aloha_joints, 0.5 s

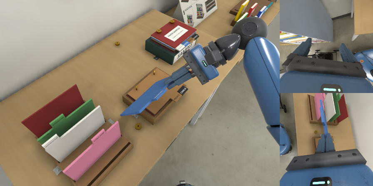R joints 45 -12 127 51 -100 65, 403 -295 217, 61 48 -64, 78 -21 59, 6. L joints 17 -20 143 0 -83 128, 405 316 241, 62 19 -76, -40 -76 -51, 94. Torso joints 807. Base. Camera 342 40 611, 25 -54 -81, -90 -44 2
[0.297, -0.350, 2.503, -0.004, -1.451, 2.227, 1.00, 0.778, -0.212, 2.217, 0.891, -1.750, 1.126, 0.06, 0.807, 0.000, 0.000, 0.000]

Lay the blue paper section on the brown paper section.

[0.297, -0.351, 2.503, -0.004, -1.451, 2.227, 1.00, 0.967, -0.193, 1.946, 1.114, -1.540, 0.598, 0.00, 0.807, 0.000, 0.000, 0.000]
